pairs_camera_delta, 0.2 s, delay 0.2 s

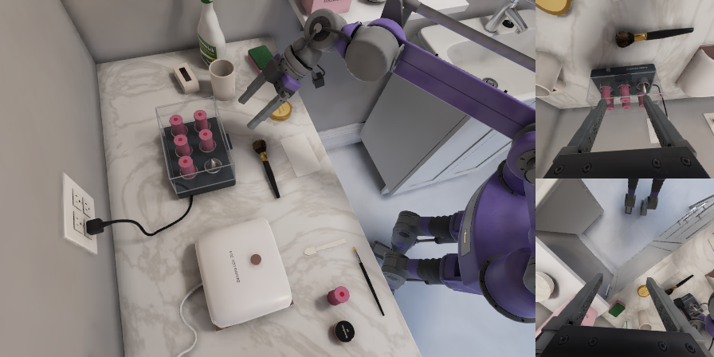R 300 -361 659, -6 46 89, -46 78 -44, 80. L -45 -156 714, -66 51 56, 30 85 -43, 66. Camera 724, 6 -46 -89

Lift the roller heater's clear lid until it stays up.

R: position x=+0 y=+0 z=+0 | L: position x=-33 y=+40 z=+60 rotation rx=+0.0 ry=-0.3 rz=-0.5
